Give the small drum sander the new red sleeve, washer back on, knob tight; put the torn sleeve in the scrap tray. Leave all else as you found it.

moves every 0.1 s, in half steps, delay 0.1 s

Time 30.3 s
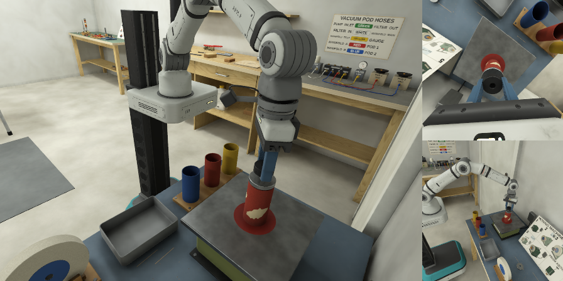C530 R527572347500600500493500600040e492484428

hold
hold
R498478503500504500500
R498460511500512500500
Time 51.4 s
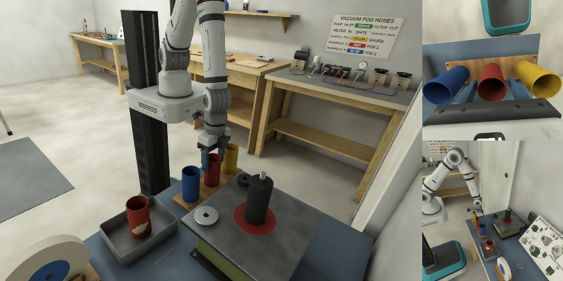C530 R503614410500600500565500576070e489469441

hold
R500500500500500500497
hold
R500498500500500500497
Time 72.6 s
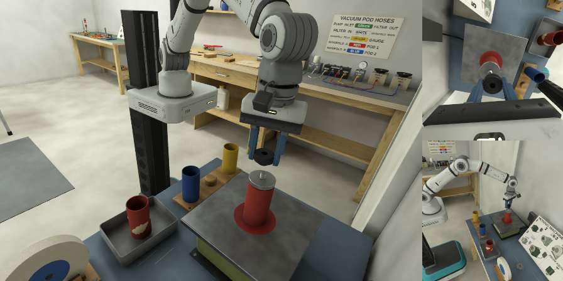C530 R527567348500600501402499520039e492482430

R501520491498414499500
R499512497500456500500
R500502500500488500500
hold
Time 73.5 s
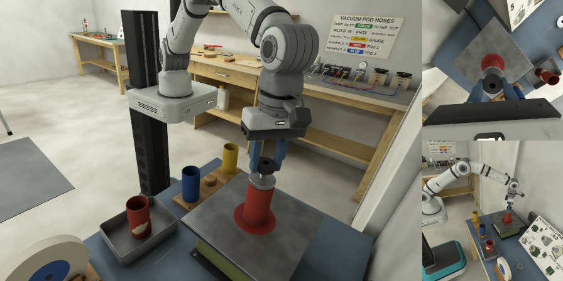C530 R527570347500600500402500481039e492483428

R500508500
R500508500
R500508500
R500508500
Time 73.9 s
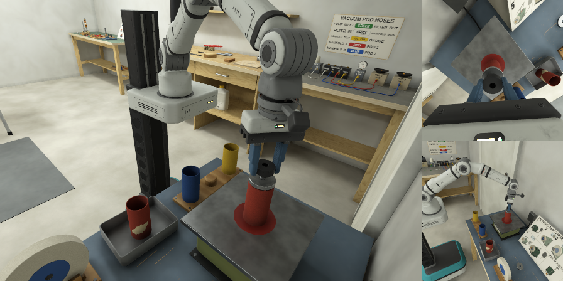C530 R527572347500600500402500481039e492484428

hold
R500504500
hold
hold
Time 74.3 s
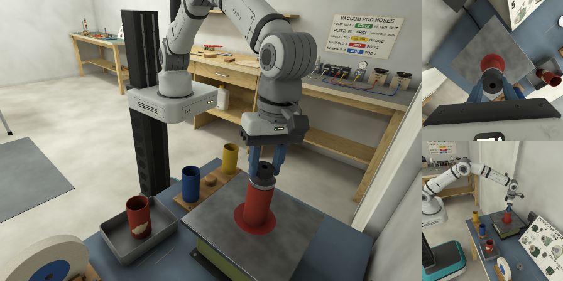C530 R527572347500600500402500481039e492484428

R500502500500546500500
R500500500500592500500
R500500500501616498500
R500500500501618498500
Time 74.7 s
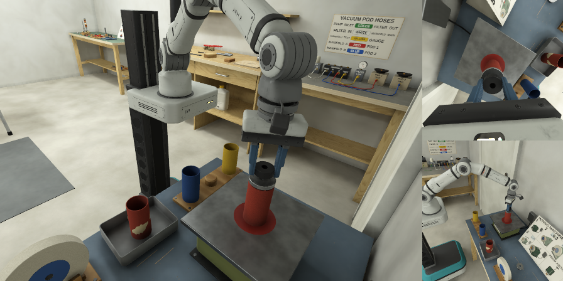C530 R527572347500600500405500532039e492484428

R500500500500618500500
R500500500500616500500
R500500500501616498500
R500500500501618498500
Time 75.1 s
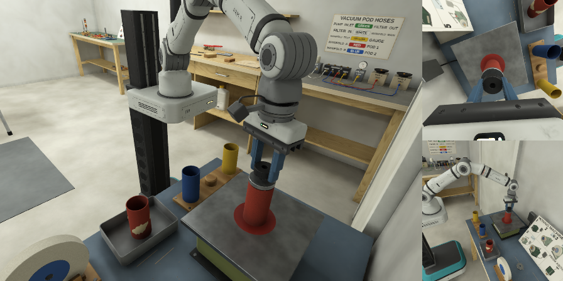C530 R527573347500600500460500592039e492484428

R500500500501618498500
R500500500501616498500
R500500500501616498500
R500500500501618498500
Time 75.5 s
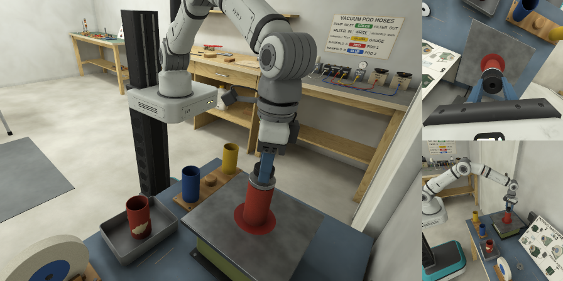C530 R527573347500600500532500595039e492484428

R500500500501618498500
R500500500501618498500
R500500500502616497500
R500500500502616497500
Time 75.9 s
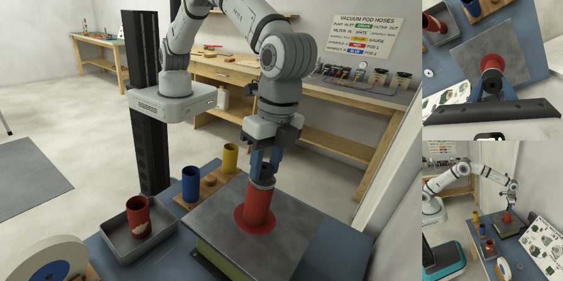C530 R527573347499600500595501530039e492484428

R500500500502618497500
R500500500502618497500
R500500500499618497500
R500500500499616497500
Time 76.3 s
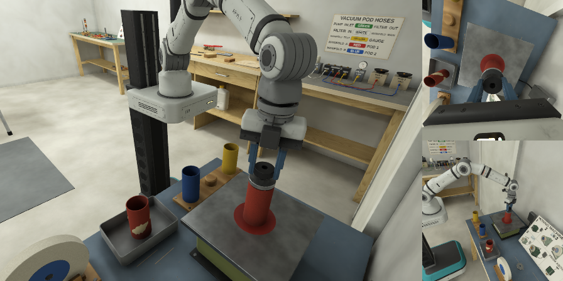C530 R527573347500600501586500449039e492485428

R500500500501616498500
R500500500501618498500
R500500500501618498500
R500500500501616498500
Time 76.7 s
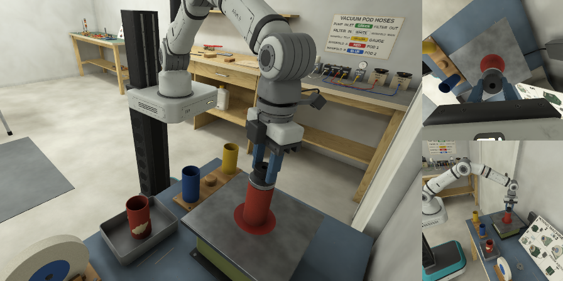C530 R527573347500600500519500402039e492484428

R500500500501616498500
R499500502501618498500
R499500502503618499500
R499500502503610499500
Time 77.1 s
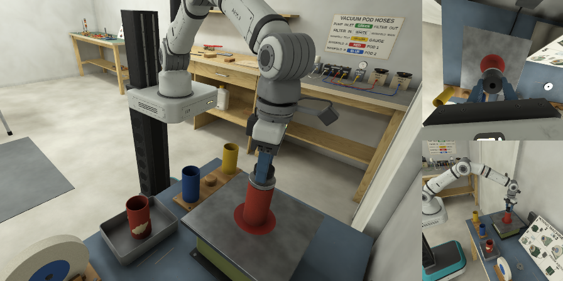C530 R527573347500600500440500420039e492484428

R499500502501570498500
R500500500501528498500
hold
hold
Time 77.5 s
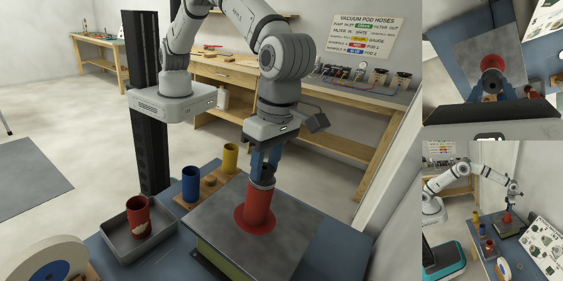C530 R527573347500600500418500442039e492484428

R500500500500500500512
R500500500500492500500
R500500500500454500500
R500500500500412500500
R499500502500388500500
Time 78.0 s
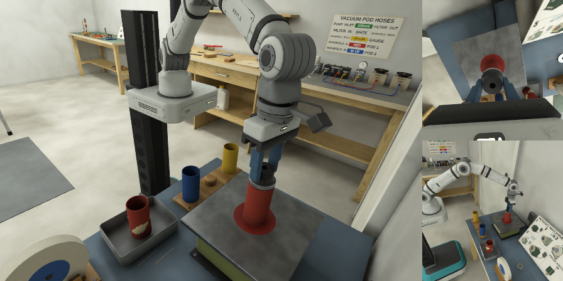C530 R527573347500600500432500426051e492484428

R499500502500384500500
R500500500500382500500
R500500500499382502500
R500500500499384502500
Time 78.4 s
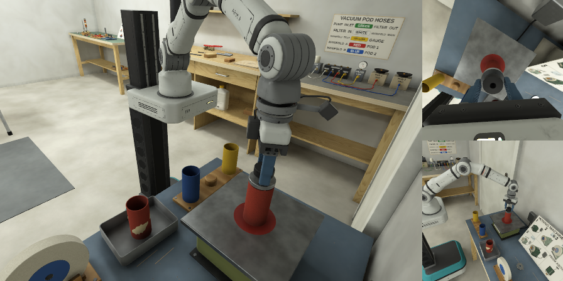C530 R527573347500600500498500400051e492484428

R500498500500384500500
R500498500500382500500
R500500500500382500500
R500500500499384502500
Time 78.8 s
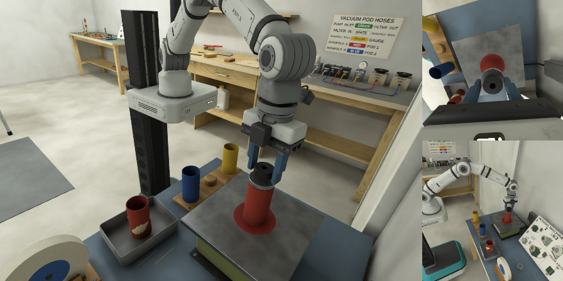C530 R527573347500600500580500440051e492484428

R500500500499384502500
R500500500500382500500
R500498500500382500500
R500498500500384500500
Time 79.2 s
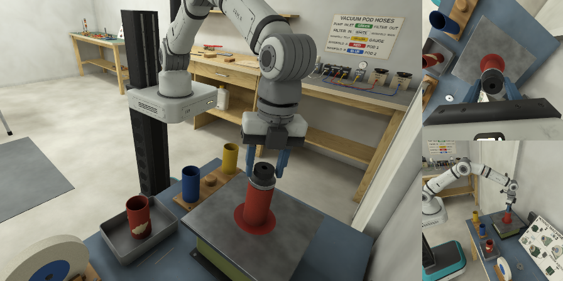C530 R527573347500600500598500519051e492484428

R499498502499384502500
R499500502499384502500
R500500500500382500500
R500500500500382500500
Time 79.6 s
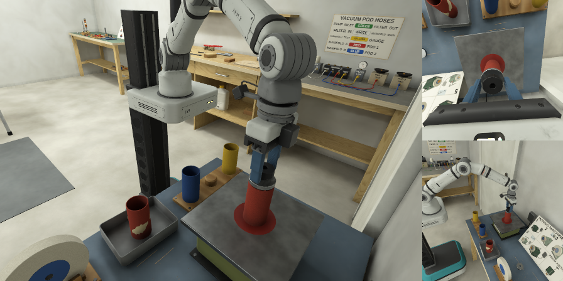C530 R527573347500600500552500586051e492484428

R498500499500384500500
R500498500497384501500
R500500500498384499500
R500500500500382500500
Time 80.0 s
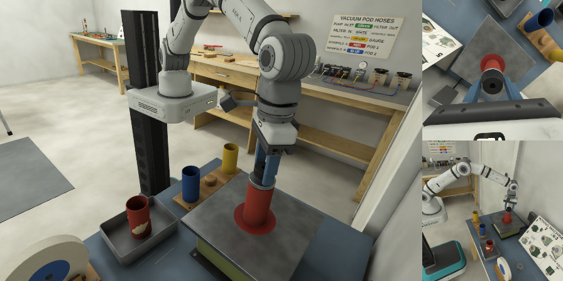C530 R527573347500600500471500596051e492484428

R500500500499382502500
R500498500499382502500
R499498502500384500500
R500500500500384500500
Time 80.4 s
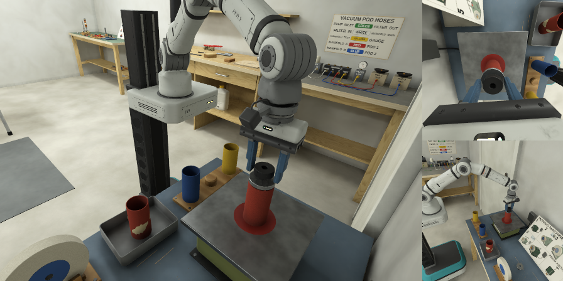C530 R527573347500600500409500542051e492484428

R500500500498392499500
R500498500498430499500
R499498502500472500500
R498500499
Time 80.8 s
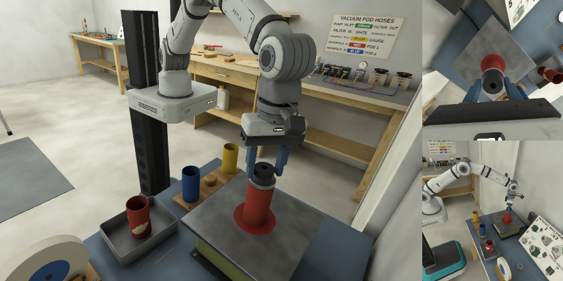C530 R527573347500600500401500483051e492484428

hold
R500500500500500500460
R499498502500500500460
R500500500500508500460
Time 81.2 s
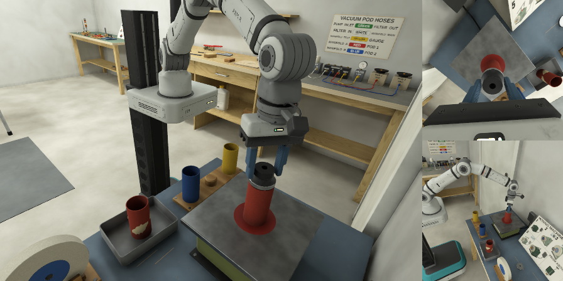C530 R527573347500600500402500481048e492484428

R500500500500548500460
R500502500500590500490
R500502500500612500490
R500502500500616500490
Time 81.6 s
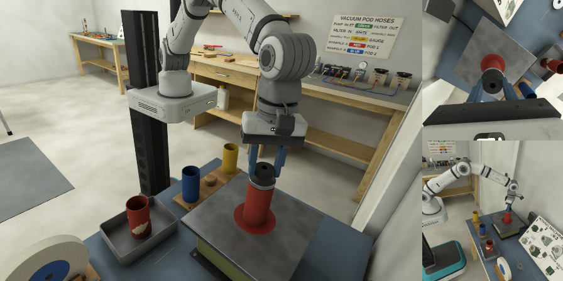C530 R527573347500600500403500523041e492484428

R500502500501616498500
R500502500501616498500
R500502500501618498500
R500502500501618498500
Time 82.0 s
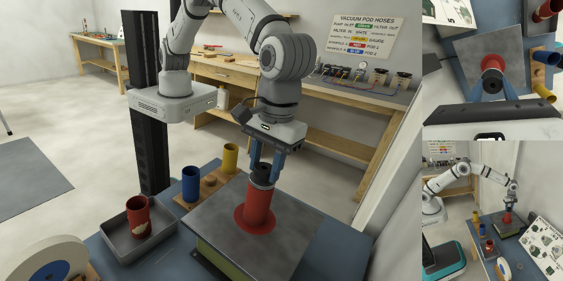C530 R527573347500600500451500587041e492484428

R500502500501618498500
R500502500501616498500
R500502500501616498500
R500502500501618498500
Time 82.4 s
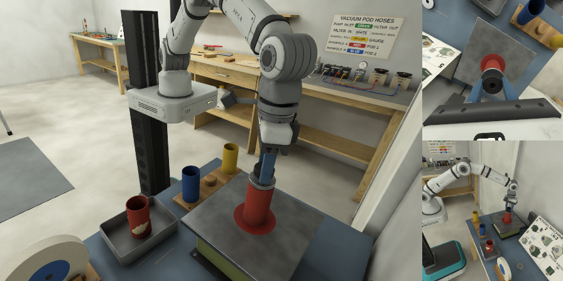C530 R527573347499600500532500595041e493485428

R500502500499618497500
R500502500499618497500
R500502500501618498500
R500502500501616498500
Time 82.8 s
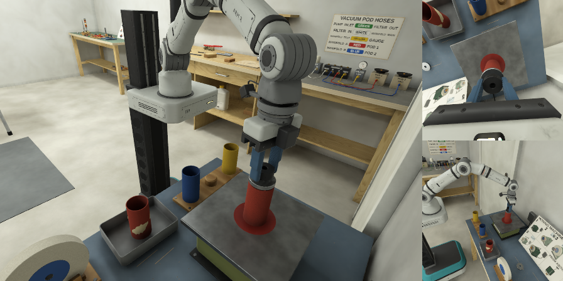C530 R527573347499600500592501539041e493485428

R500502500501616498500
R500502500501618498500
R500502500499618497500
R500502500499616497500
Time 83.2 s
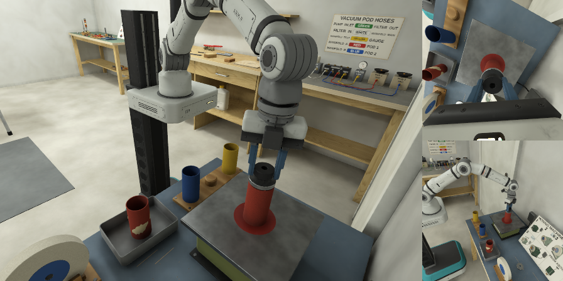C530 R527573347499600500591501458040e493485428

R500502500499616497500
R500502500499618497500
R500502500499618497500
R500502500499618497500
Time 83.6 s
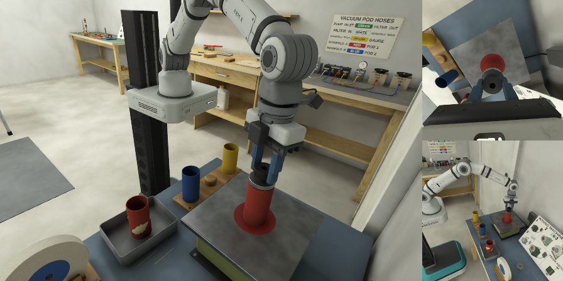C530 R527573347499600500529501404040e493485428

R500502500499618497500
R500502500498616499500
R500502500498616499500
R500502500498610499500
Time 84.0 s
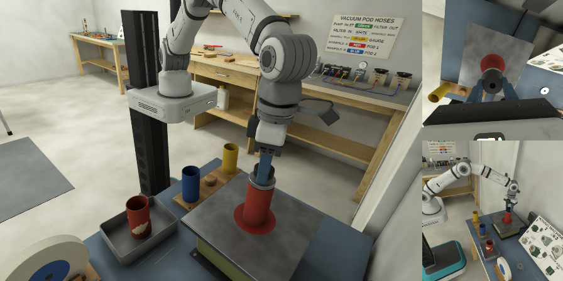C530 R527573347500600501449500414040e492485428

R500502500498572499500
hold
hold
R500502500500500500500
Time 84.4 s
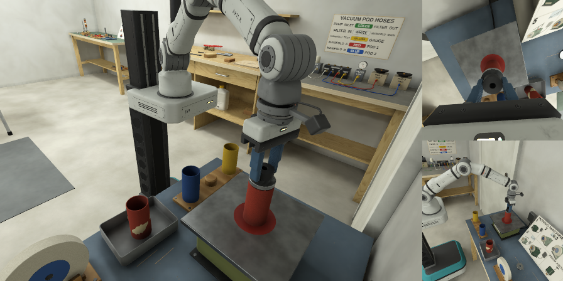C530 R527573347500600500418500443040e492485428

hold
hold
R500502500500498500511
R500502500500490500500
R500502500500452500500
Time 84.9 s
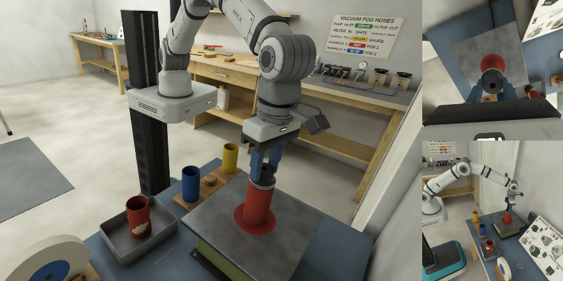C530 R527573347500600500419500441050e492485428

R500498500500412500500
R500498500498388499500
R500498500498384499500
R500500500499384502500
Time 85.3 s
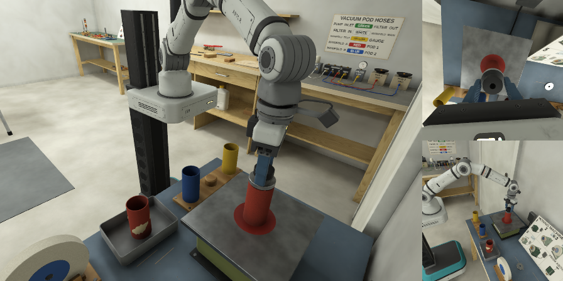C530 R527573347500600500477500403051e492485428

R500500500499382502500
R500500500500382500500
R497498501500384500500
R497498501500384500500
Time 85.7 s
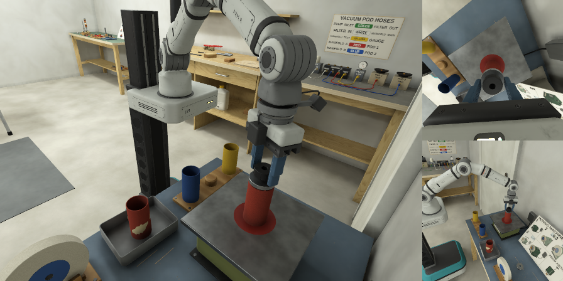C530 R527573347500600500557500418051e492485428

R500500500499382502500
R500500500499382502500
R502500501500384500500
R500498500500384500500
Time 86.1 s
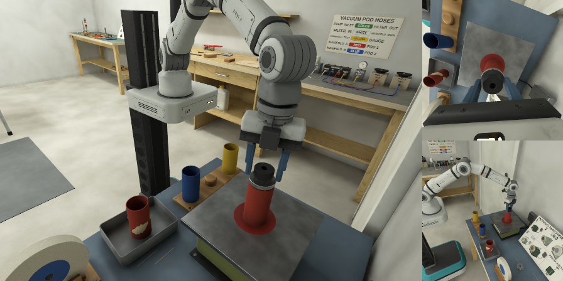C530 R527573347500600500598500478051e492484428

R500500500500384500500
R500500500500382500500
R500500500499382502500
R500498500499384502500
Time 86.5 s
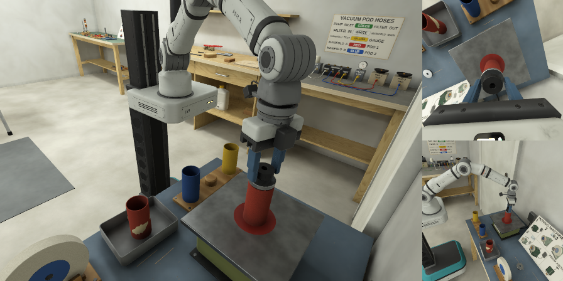C530 R527573347500600500575500566051e492485428

R499498502500384500500
R500500500500382500500
R498500499498382499500
R500500500497384501500
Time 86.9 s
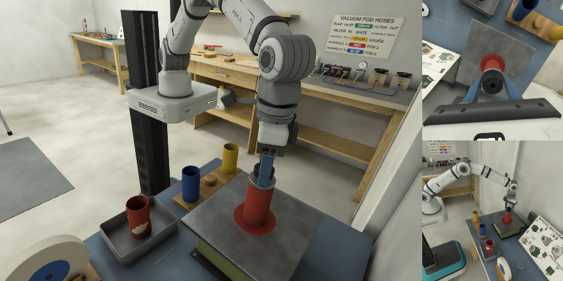C530 R527573347500600500501500600051e492485428

R499498502499384502500
R499500502499382502500
R500500500500382500500
R500500500500384500500
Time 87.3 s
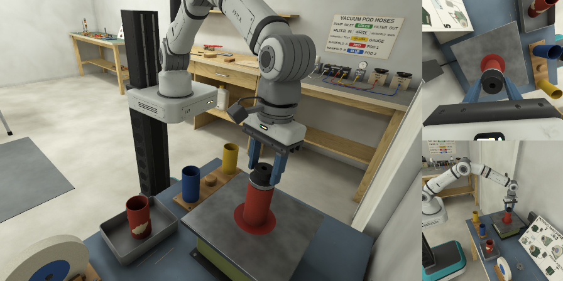C530 R527573347500600500427500568051e492484428

R500498500500384500500
R500500500499384502500
R500500500499390502500
R500500500500428500500
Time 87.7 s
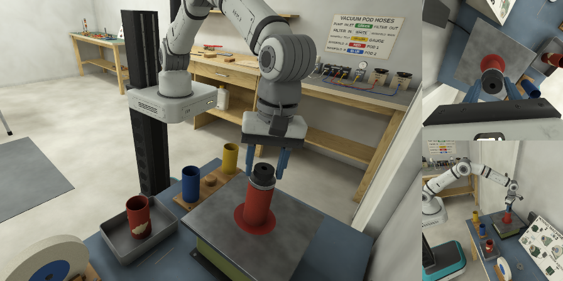C530 R527573347499600500400499493051e493485428

hold
hold
hold
R500498500500500500460
R500498500500508500460
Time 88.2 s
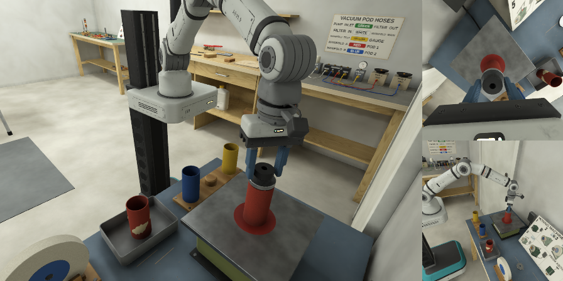C530 R527573347500600500402500481051e492485428

R499500502500548500460
R499502502500590500460
R499502502500612500490
R499502502501616498490
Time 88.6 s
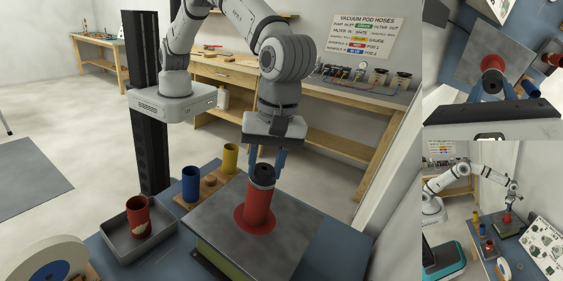C530 R527573347500600500405500533040e492485428

R500502500501616498490
R500502500500616500500
R500502500500618500500
R500502500501618498500
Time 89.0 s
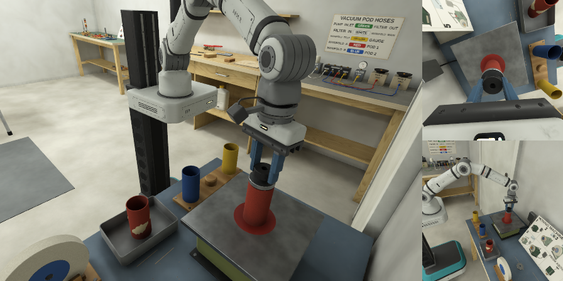C530 R527573347500600500461500592040e492485428

R500502500501618498500
R500502500501616498500
R500502500501616498500
R500502500501618498500
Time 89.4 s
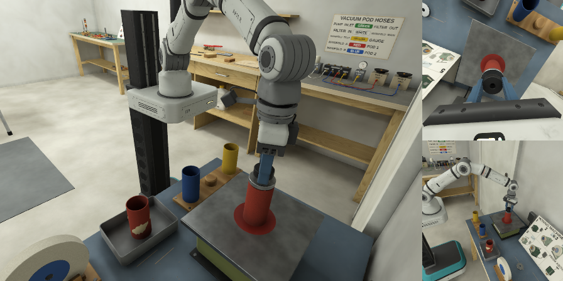C530 R527573347500600500542500591040e492484428

R500502500501618498500
R500502500501618498500
R500502500501616498500
R500502500501616498500
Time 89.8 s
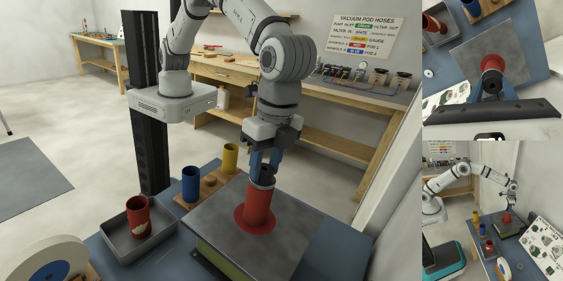C530 R527573347499600500596501530040e493485428

R500502500499618497500
R500502500499618497500
R500502500499618497500
R500502500499616497500
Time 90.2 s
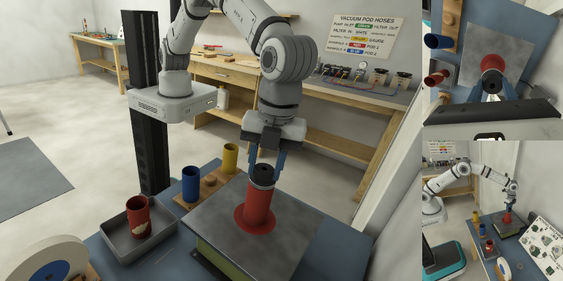C530 R527573347499600500586501449040e493485428

R500502500499616497500
R500502500499618497500
R498502499499618497500
R498502499499618497500
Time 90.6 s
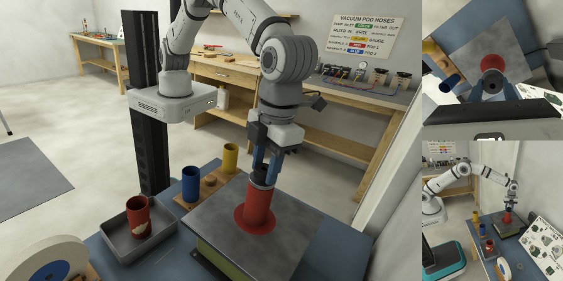C530 R527573347499600501519501402040e493485427

R498502499498618499500
R500502500498618499500
R500502500498616499500
R499502502500608500500
